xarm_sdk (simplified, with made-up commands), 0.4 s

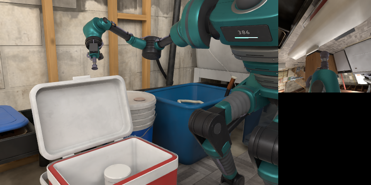R 443 -446 569, 28 50 -82, -86 50 1, 40. Camera 856 332 675, -62 -76 -23, -78 63 0
arm.set_servo_cartesian([443.2, -446.4, 569.0, 179.0, 35.1, -120.7])
arm.set_gripper_position(850)

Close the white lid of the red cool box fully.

arm.set_servo_cartesian([431.3, -495.1, 539.2, 163.0, 47.3, -129.3])
